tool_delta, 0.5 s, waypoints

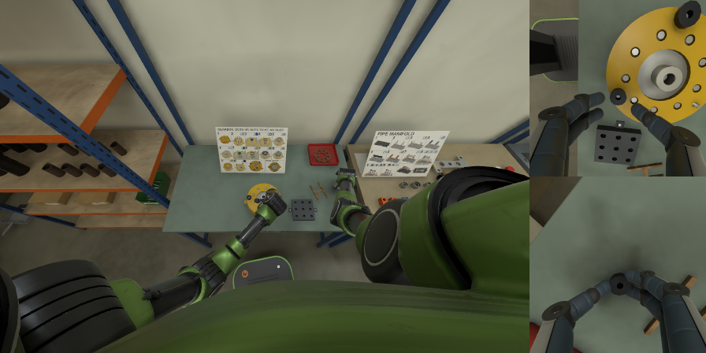R 450 989 500, 0 100 0, -60 0 -80, 16, tips 0 -16 143, 12 17 146, -12 17 146. L 36 888 322, 0 100 0, -5 0 100, 34, tips 0 26 145, 12 -25 147, -12 -26 146. Base. Head -11 60. Camera 1828, 0 87 50, 100 0 0

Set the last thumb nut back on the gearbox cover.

R489509462500500497485t500529484i500473487m500473487 L546492508500500490499t500500500i500500500m500501500 B500500500
